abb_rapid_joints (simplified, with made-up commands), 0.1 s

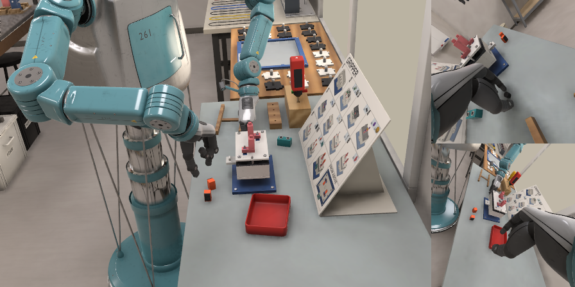R joints 60 57 -57 79 108 -78 -74, 467 -319 1017, 0 1 -100, 5 100 1, 19, tips 15 23 124, 15 70 125, 7 44 74. L joints 65 43 -119 107 15 -24 50, 334 116 817, 0 0 -100, -49 87 0, 15, tips 15 -26 124, 15 -68 125, 6 -44 74. Torso joints 411. Base. Camera 999 -1039 1599, -48 71 -51, 85 52 -9
T_ROB_R: MoveAbsJ [59.5,57.1,-57.4,79.2,107.9,-77.8,-73.9], v10, fine, tool0;
T_ROB_R: g_MoveTo 18.6;
T_ROB_R: Set_thumb [15.0,23.3,124.0];
T_ROB_R: Set_index [15.1,70.2,125.3];
T_ROB_R: Set_middle [6.6,43.6,73.9];
T_ROB_L: MoveAbsJ [65.5,42.7,-118.6,106.5,14.9,-24.0,50.3], v10, fine, tool0;
T_ROB_L: g_MoveTo 15.0;
T_ROB_L: Set_thumb [14.6,-25.8,123.9];
T_ROB_L: Set_index [15.3,-67.9,125.3];
T_ROB_L: Set_middle [6.5,-43.7,74.0];
Set_torso [410.7];
Set_base [0.0,0.0,0.0];

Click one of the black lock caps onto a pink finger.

T_ROB_R: g_MoveTo 18.7;
T_ROB_R: Set_thumb [15.3,23.9,124.0];
T_ROB_R: Set_index [15.0,70.3,125.3];
T_ROB_R: Set_middle [6.5,43.6,74.0];
T_ROB_L: MoveAbsJ [64.9,42.6,-118.4,106.1,14.5,-23.8,50.4], v30, fine, tool0;
T_ROB_L: g_MoveTo 15.3;
T_ROB_L: Set_thumb [14.8,-25.7,123.9];
T_ROB_L: Set_index [15.2,-68.4,125.3];
T_ROB_L: Set_middle [6.3,-43.7,73.5];
